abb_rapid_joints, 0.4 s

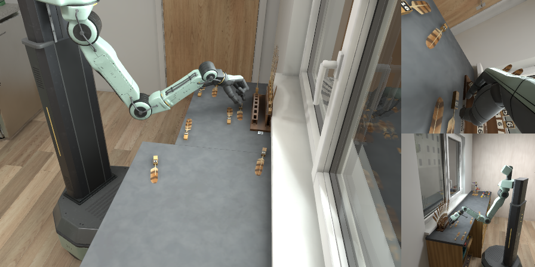R joints -40 21 103 19 -73 -60, 541 474 807, 52 16 -84, -9 99 14, 15, tips 19 32 149, 20 80 151, 8 52 90, -13 49 80. Torso joints 484. Base. Camera 1212 -868 1643, -46 68 -57, 83 56 1
MoveAbsJ [-40.4,21.1,103.1,19.5,-73.4,-60.3], vmax, fine, tool0;
g_MoveTo 14.6;
Set_thumb [19.0,32.4,148.8];
Set_index [20.3,79.8,150.6];
Set_middle [7.7,52.4,89.7];
Set_ring [-13.5,48.6,79.7];
Set_torso [484.1];
Set_base [0.0,0.0,0.0];

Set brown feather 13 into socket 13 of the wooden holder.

MoveAbsJ [-42.7,22.3,104.9,6.9,-78.4,-23.5], vmax, fine, tool0;
g_MoveTo 15.1;
Set_thumb [19.0,32.1,148.8];
Set_index [20.0,80.3,150.6];
Set_middle [7.9,51.8,89.3];
Set_ring [-13.4,48.3,79.3];
